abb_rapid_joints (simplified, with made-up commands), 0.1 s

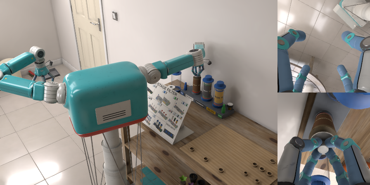R joints 4 95 -19 60 -78 79 68, 284 -766 199, 0 0 -100, 16 99 0, 11, tips 0 -13 122, 12 0 122, 0 11 122, -13 0 122. L joints 76 79 -53 125 -73 98 -31, 355 294 346, 0 0 -100, -9 -100 0, 80, tips 0 46 123, 47 0 123, 0 -47 123, -46 0 123. Torso joints 582. Base. Camera -1408 338 1259, 80 -30 -52, -38 -92 -5
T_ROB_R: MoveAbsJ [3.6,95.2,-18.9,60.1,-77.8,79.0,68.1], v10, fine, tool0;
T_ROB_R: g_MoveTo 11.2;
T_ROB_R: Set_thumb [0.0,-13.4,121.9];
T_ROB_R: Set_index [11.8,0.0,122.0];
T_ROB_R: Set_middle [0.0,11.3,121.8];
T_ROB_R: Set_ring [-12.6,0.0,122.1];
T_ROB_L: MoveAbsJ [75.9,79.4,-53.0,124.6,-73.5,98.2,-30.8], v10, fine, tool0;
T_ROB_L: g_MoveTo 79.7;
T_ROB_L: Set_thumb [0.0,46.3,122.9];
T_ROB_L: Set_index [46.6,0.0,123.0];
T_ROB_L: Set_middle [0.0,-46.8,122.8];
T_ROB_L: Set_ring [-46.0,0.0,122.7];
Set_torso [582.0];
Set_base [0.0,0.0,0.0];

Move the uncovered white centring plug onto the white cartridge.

T_ROB_R: MoveAbsJ [-0.1,99.5,-17.1,65.6,-74.1,78.3,71.7], v300, fine, tool0;
T_ROB_R: g_MoveTo 0.0;
T_ROB_R: Set_thumb [0.0,11.6,102.9];
T_ROB_R: Set_index [-23.1,0.0,91.1];
T_ROB_R: Set_middle [0.0,-23.6,90.9];
T_ROB_R: Set_ring [23.3,0.0,90.2];
T_ROB_L: MoveAbsJ [75.9,79.5,-53.0,124.6,-73.5,98.2,-30.8], v10, fine, tool0;
T_ROB_L: Set_thumb [0.0,45.7,122.9];
T_ROB_L: Set_index [47.0,0.0,123.0];
T_ROB_L: Set_middle [0.0,-47.1,122.8];
T_ROB_L: Set_ring [-45.6,0.0,122.7];
